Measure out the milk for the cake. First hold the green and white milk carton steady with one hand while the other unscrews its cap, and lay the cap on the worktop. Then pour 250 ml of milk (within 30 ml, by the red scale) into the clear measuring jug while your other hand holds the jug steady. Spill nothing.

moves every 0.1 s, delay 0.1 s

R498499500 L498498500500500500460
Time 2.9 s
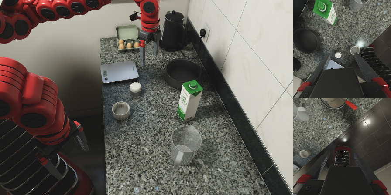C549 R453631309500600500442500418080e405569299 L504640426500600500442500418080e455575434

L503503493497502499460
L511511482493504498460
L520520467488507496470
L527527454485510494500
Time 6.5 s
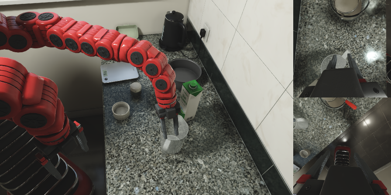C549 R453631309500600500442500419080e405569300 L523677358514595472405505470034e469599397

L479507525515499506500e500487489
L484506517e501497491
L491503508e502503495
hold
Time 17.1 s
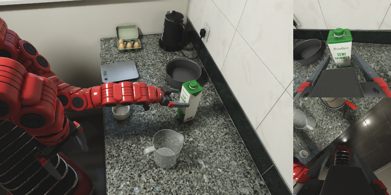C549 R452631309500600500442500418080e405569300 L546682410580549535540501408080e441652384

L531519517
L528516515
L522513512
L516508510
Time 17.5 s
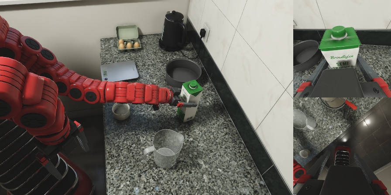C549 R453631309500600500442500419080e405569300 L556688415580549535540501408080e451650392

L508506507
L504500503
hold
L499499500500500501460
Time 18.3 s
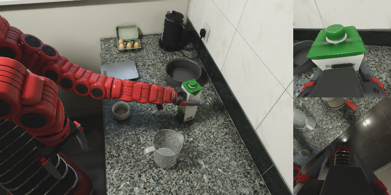C549 R453631309500600500442500419080e405569300 L559690416580550535540500408067e454648395

L498498500500500500490
L498498500500500500490
L498498500500500500490
hold
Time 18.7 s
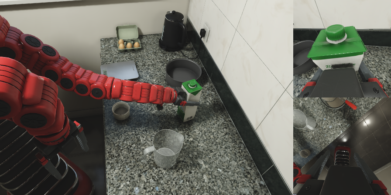C549 R453631309500600500442500419080e405569300 L559690416579550535540500408067e454648395

hold
hold
hold
R510508508507507497468 L497489499
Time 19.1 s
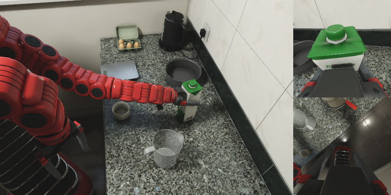C549 R453631309500600500442500418080e405569300 L559690416579550535540500408067e454648395

R522517517513515495500 L496480497500501500500
R534527530518528494500e517536497 L491473490500506500500e498495496
R538531540518537496500 L486471483500512499500
R538532548516545499500 L478475478500518499500
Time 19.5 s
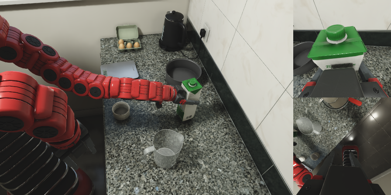C549 R462638316506599515425514436048e409576299 L557685414580551530535501406067e451647394

R534529552511549502500 L472480475500522499500
R527524552506551505500e521512539 L469482476500523499500
R520517552502551508500e514508529 L468484477500524498500e471493487
R513515551499551510500e522508553 L469485479500523498500
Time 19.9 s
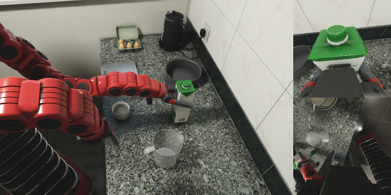C549 R472647332510597520402513486048e416581309 L547682405585552508510500401067e439646389

R509511550497551511500 L468487478500524497500
R505510550495551511500e520500563 L465490477500524498500e481514497
R500504548493550509500e514501561 L464490478500525498500
R491497541491546509500e510494559 L464485475501525497500
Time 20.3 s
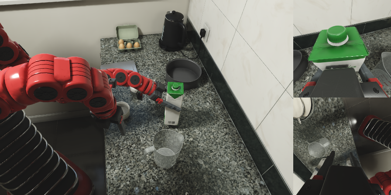C549 R475651348506599511409501541048e422581328 L535680398584552485484498401067e432648387

R484490532490539508500e507482555 L464484474502526496500
R485488520492526506500 L461487473501526497500
L459490474501526498500
R494496502 L457492472500526498500
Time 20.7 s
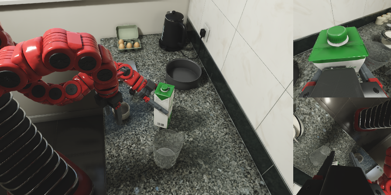C549 R472648357500600501428500569048e424576341 L523677391577551463457499410067e428649390

R497497500499501500500 L457492472500525498500
L457494470500526498500
L457496470500526498500
L457497468500526498500
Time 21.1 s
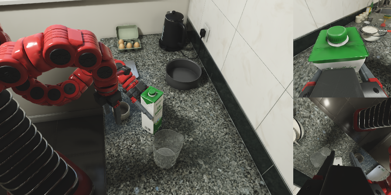C549 R472648357500600500429500570048e424576343 L510676381564551443434499425067e426651392

L457499466500525499500
L460501466500523499500
L466502469500520499500e494516510
L470502472500517499500e492525519
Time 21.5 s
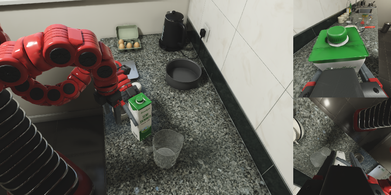C549 R472648357500600500429500570048e424576343 L497677371549550429417499444067e424653394

L466503470500519499500e490529525
L460504466499521499500e490527526
L455505464499523499500e492522525
L454505464499524500500e495517523
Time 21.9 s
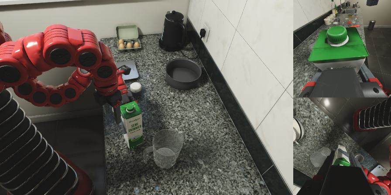C549 R472648357500600500429500570048e424576343 L486680361532550420407500463067e420662401

L457505468500523500500e500511520
L462505474500521500500e503507516
L472503483500515500500e502504511
L484501491
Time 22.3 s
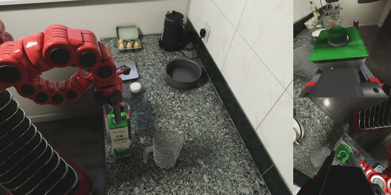C549 R472648357500600500429500570048e424576343 L474682351512550414401499486067e420665407

hold
L497498499
hold
hold
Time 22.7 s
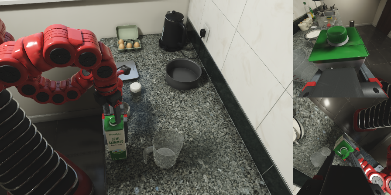C549 R472648357500600500429500570048e424576343 L472683351510550414401500489067e420666407

hold
hold
R496498500
R494498499
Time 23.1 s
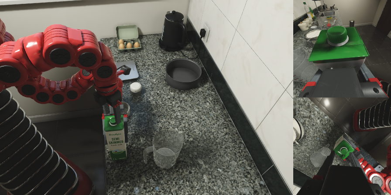C549 R472648357500600500429500570048e424576343 L472683351510550414401500488067e420666407

hold
L498497500
hold
hold
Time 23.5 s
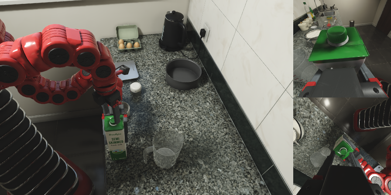C549 R471648357500600500429500570048e423575342 L472682351510550414401500488067e420666407

L498499500
R498504500 L498504500
R498510500 L499509499e499505505
R498516500 L499514499e498507510
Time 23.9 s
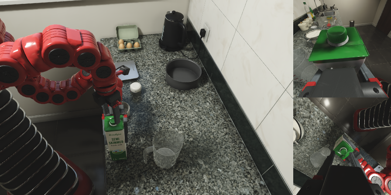C549 R471649357500600500429500570048e423576342 L472684350510550414401500488067e419666407

R498518500 L499515499e497507513
R498516500 L498514500e497505512
R498512500 L499510500e498503509
R498507500 L498505501501500499500e500501506
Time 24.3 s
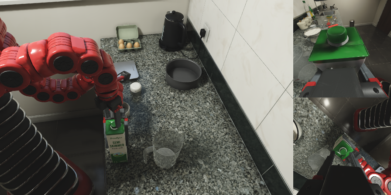C549 R471655357500600500429500570048e424579342 L472689350510550414401500489067e418668411

hold
hold
hold
hold
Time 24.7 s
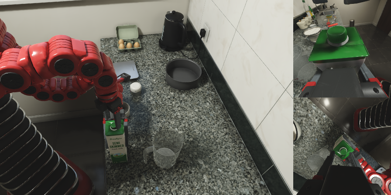C549 R471656357500600500429500570048e424580342 L472690350510550414401500489067e418669412

hold
hold
R499499501
hold
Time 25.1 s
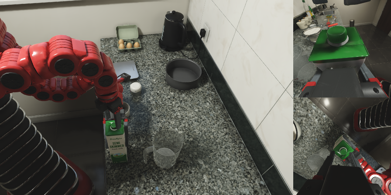C549 R471656357500600500429500570048e424580342 L472690350510550414401500489067e418669412

hold
hold
hold
R497505501499500500500
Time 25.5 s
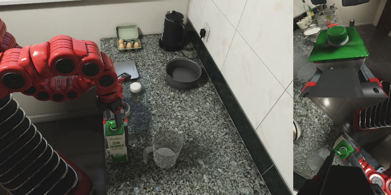C549 R472656357500600500429500570048e424581343 L472690350510550414401500489067e418669412

R497511502498500500500e500513504
R496517504e500519506 Le501500500
R497519503498500499500e500520506
R498517502
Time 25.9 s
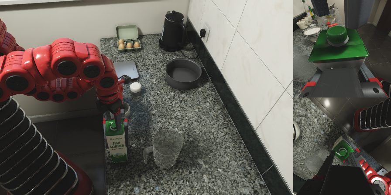C549 R471661358500600498429501570048e424585344 L472690350510550414401500489067e418669412

R498514501
hold
R498504499
hold
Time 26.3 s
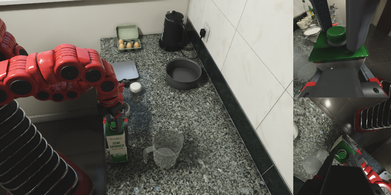C549 R471665358501600497429502570048e424588345 L472690350510550414401500489067e418668412

hold
R498499500500500500460
R498499500500500500460
R498499500500500500460
R498498500500500500463
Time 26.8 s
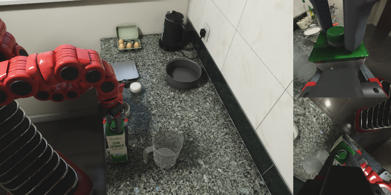C549 R471665358501600497429502570030e424588345 L472690350510550414401500489067e418668412

hold
hold
R498498499500496500500
R498498499500478500500
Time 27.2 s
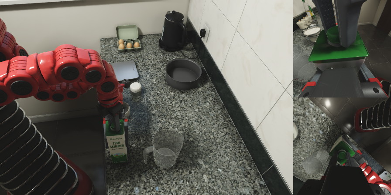C549 R471665358501600497429502570026e424588345 L472690350510550414401500489067e418668412

R498498499499456501500
R498498499499438501500
R498498500499430502500 L498499500
R498498500499428502500
